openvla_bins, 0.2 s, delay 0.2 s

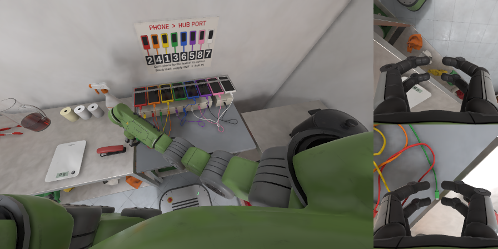R -284 89 752, 1 53 85, -62 67 -41, 19, tips 18 -17 131, 18 17 130, -18 18 130, -18 -17 130. L -571 369 515, 0 53 85, -55 71 -44, 21, tips 18 18 131, 18 -18 130, -18 -19 130, -18 19 131. Base. Camera 737, 0 -53 -85

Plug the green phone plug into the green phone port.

123 133 143 128 124 124 37 128 128 128 128 128 128 128 128 128 128 128 128 128 128 128 128 128 128 41 128 128 128 128 128 128 128 128 128 128 128 128 128 128 128
